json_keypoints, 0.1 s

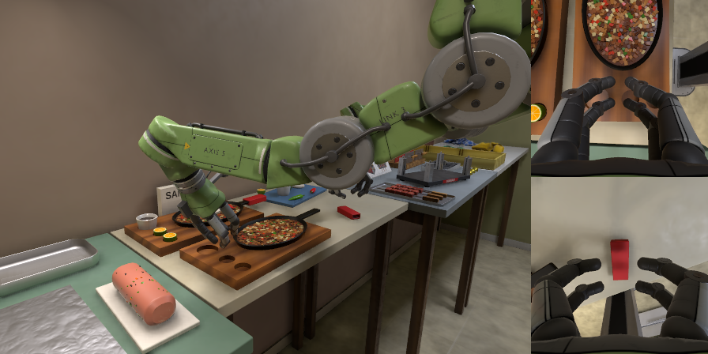R 456 -271 61, 0 0 -100, -42 -91 0, 44, tips 19 -30 131, 18 30 131, -18 30 130, -18 -30 131. L 485 219 70, 1 -50 -87, -100 -3 0, 13, tips 18 15 147, 18 -14 147, -18 -14 146, -18 14 146. Base. Camera -49 647 365, 67 -70 -23, -72 -69 1
{"right": {"points": [455.0, -270.5, 180.8, 469.0, -241.2, 60.8, 442.0, -299.8, 60.7], "thumb": [18.6, -30.0, 130.6], "index": [18.4, 30.4, 130.8], "middle": [-18.4, 30.0, 130.5], "ring": [-18.4, -30.4, 130.7]}, "left": {"points": [483.7, 279.4, 174.3, 468.9, 218.9, 70.4, 501.5, 219.7, 70.4], "thumb": [18.4, 14.6, 146.8], "index": [18.4, -14.0, 146.6], "middle": [-18.4, -14.1, 146.5], "ring": [-18.4, 14.1, 146.5]}, "base": [0.0, 0.0, 0.000]}

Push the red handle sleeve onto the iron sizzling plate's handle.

{"right": {"points": [453.7, -269.7, 177.8, 468.2, -241.3, 57.8, 441.2, -299.6, 57.9], "thumb": [18.6, -30.7, 130.4], "index": [18.4, 30.2, 130.7], "middle": [-18.4, 29.8, 130.5], "ring": [-18.4, -30.8, 130.6]}, "left": {"points": [483.3, 279.6, 174.4, 468.5, 219.1, 70.6, 501.1, 219.9, 70.6], "thumb": [18.4, 14.0, 146.8], "index": [18.4, -14.3, 146.7], "middle": [-18.4, -14.3, 147.1], "ring": [-18.4, 14.2, 147.1]}, "base": [-0.1, 0.0, 0.000]}
